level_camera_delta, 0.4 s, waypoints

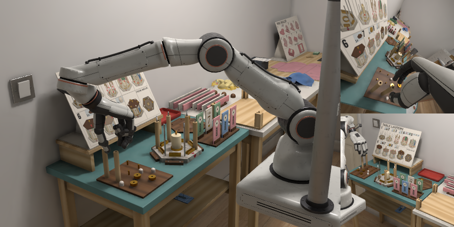R -205 569 1224, 0 100 0, 73 0 68, 38, tips 21 37 177, 34 96 178, 9 97 178, -14 57 93, -30 55 84. Base. Camera 720, -1 35 94, 100 3 0

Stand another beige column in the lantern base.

R500525500500499500489t500506500i500494500m500495500r500500500l500500500 B500500500
